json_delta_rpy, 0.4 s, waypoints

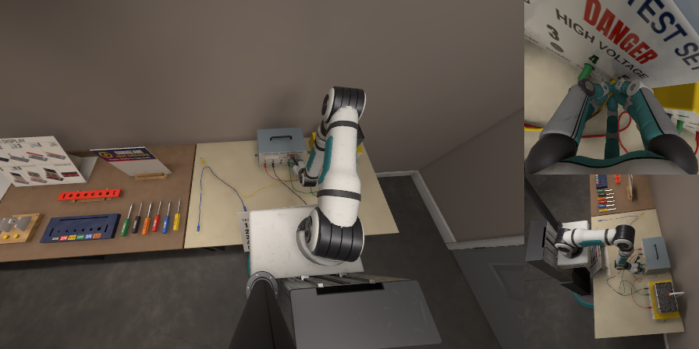R 536 -73 854, 73 -2 -68, -24 -94 -23, 8, tips 0 -12 146, 11 -4 146, 7 8 145, -6 12 147, -12 -6 146. Base. Camera 6 182 1792, 45 -3 -89, -7 -100 0

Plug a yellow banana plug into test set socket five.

{"arm": {"position": {"x": -1.8, "y": 0.5, "z": -0.7}, "rotation": {"roll": 0.0, "pitch": -0.1, "yaw": 0.0}, "grip": 0.00, "thumb": {"thumb_x": 0.0, "thumb_y": 4.0, "thumb_z": -2.0}, "index": {"index_x": -6.0, "index_y": 2.0, "index_z": -3.0}, "middle": {"middle_x": -3.1, "middle_y": -4.7, "middle_z": -2.9}, "ring": {"ring_x": 4.0, "ring_y": -9.0, "ring_z": -4.0}, "little": {"little_x": 7.0, "little_y": 4.0, "little_z": -3.0}}, "base": {"forward": -0.4, "left": 0.0, "turn_left": 0.0}}
